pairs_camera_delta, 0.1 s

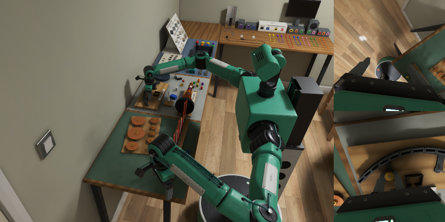R -123 -101 1861, -1 79 62, 17 -61 78, 26. L -20 284 982, -1 78 62, -46 -55 69, 110. Base. Camera 1116, 1 -78 -62

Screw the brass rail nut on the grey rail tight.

R: position x=+1 y=+1 z=+0 rotation rx=-0.2 ry=+21.9 rz=+17.2 grip=-26 | L: position x=+0 y=+1 z=+0 rotation rx=+0.1 ry=+0.0 rz=+0.0 | base forward=+0 left=+0 turn_left=+0.0
